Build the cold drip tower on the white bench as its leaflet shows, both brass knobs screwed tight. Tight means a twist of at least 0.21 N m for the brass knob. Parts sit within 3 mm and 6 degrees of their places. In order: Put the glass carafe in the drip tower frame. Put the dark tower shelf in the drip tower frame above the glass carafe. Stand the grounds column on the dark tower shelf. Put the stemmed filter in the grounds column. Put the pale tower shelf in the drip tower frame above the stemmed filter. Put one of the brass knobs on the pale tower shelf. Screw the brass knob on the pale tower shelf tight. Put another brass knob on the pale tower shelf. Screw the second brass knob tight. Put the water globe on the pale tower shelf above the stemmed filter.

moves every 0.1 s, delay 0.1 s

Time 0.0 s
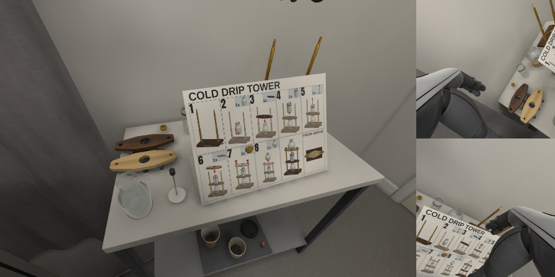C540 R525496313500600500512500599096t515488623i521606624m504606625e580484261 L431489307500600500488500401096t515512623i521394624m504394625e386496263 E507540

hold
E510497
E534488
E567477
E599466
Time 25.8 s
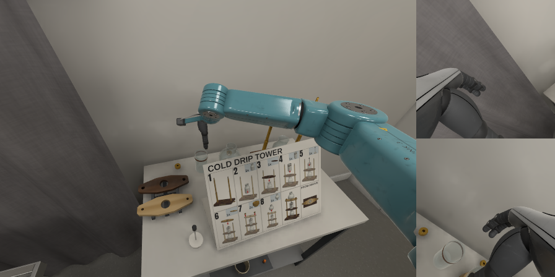C542 R493600366500600500486500599084t515497624i524596625m507596625e569552318 L400490301500600500526500403096t515512623i521394624m504394625e384499240 E485542

R448517485500496500500e456508499
R450520485501496500500
R452525486501496500500
R456531487500496501500
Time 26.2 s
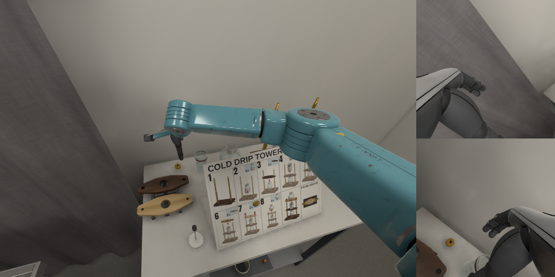C542 R472608359501600500481500598084t515497624i524596625m507596625e550555317 L400490301500600500526500403096t515512623i521394624m504394625e384499240 E485542

R461537489500496501500
R469544491
R476549493501498500500e470520482
R484549495e475519482
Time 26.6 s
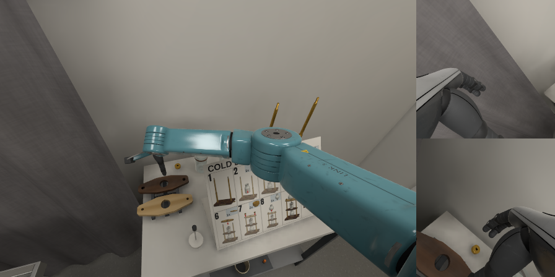C542 R456625355500600499476501597084t515497624i524596625m507596625e534563311 L400490301500600500526500403096t515512623i521394624m504394625e384499240 E485542

R490546498e479518481
R495537499
R499526500
R500514500
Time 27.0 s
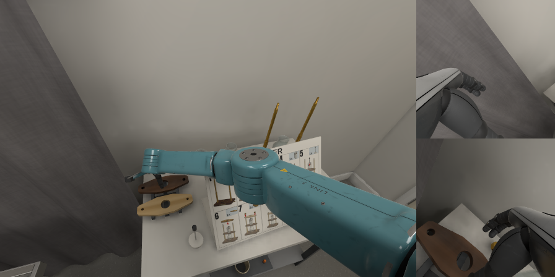C542 R452642353501600500475500597084t515497624i524596625m507596625e524570303 L400490301500600500526500403096t515512623i521394624m504394625e384499240 E485542

hold
hold
hold
R501512501
R502524501500499500500t500503500i500497500m500497500
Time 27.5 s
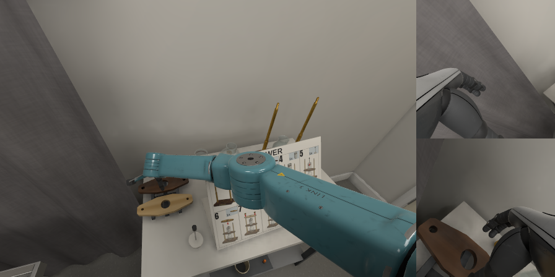C542 R452644354500600500475500597084t515497624i524596625m507596625e521573301 L400490301500600500526500403096t515512623i521394624m504394625e384499240 E485542

R501527500t500509500i500491500m500492500
R500521500t500512500i500488500m500488500
R499511500t500504500i500498500m500498500
R500504500t500512500i499496500m500496499
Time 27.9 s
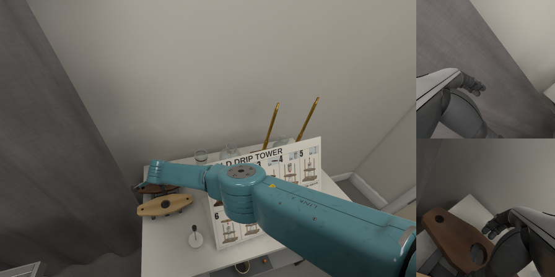C542 R453653354500600500475500597070t515504624i524588625m506589625e517576296 L400490301500600500526500403096t515512623i521394624m504394625e384499240 E485542

Rt501523499i499491500m500492499
Rt502529497i499486500m500487498
hold
Rt502531496i499483499m499484498
Rt502530496
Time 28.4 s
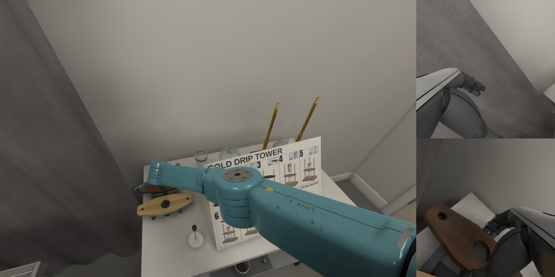C542 R453654354500600500475500597066t515506624i524587625m506587625e516576295 L400490301500600500526500403096t515512623i521394624m504394625e384499240 E485542

Ri499484499
Rt502530496m500486498
Rt502529496i499485499
hold
R500493501t501527497i499486499m499487498
R500478501t501526497
R501461501i499487500m499488499
R504450501t501525498e529479529
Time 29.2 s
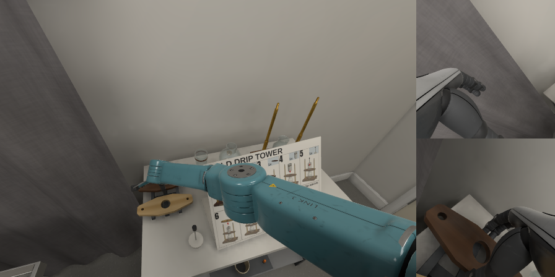C542 R453651354500600500475500597066t515506624i524587625m506587625e519575298 L400490301500600500526500403096t515512623i521394624m504394625e384499240 E485542

R508445502t501524498i499488500e528475528
R513445503m500488498e528475524
R518447505t501525497i499487499e529476521
R524449507e532476519
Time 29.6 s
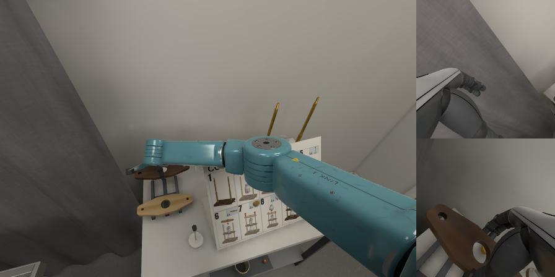C542 R456629355500600501475499597067t515506624i524587626m506587625e531566309 L400490301500600500526500403096t515512623i521394624m504394625e384499240 E485542

R530452508499500500500t501526497m500487498e535477517
R536456510e538478514
R540461512
R544466513
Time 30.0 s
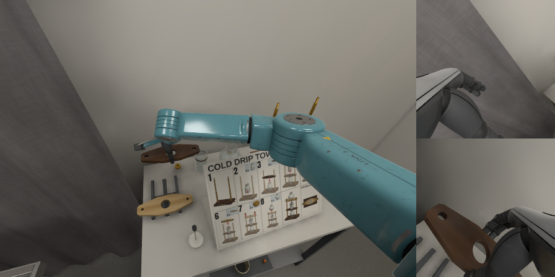C542 R470607359500600501475499597066t515506624i524587625m506587625e550555317 L400490301500600500526500403096t515512623i521394624m504394625e384499240 E485542

R546469514t501525498m500489499
R547471514
R547472514e542484498
R548472514e540483496
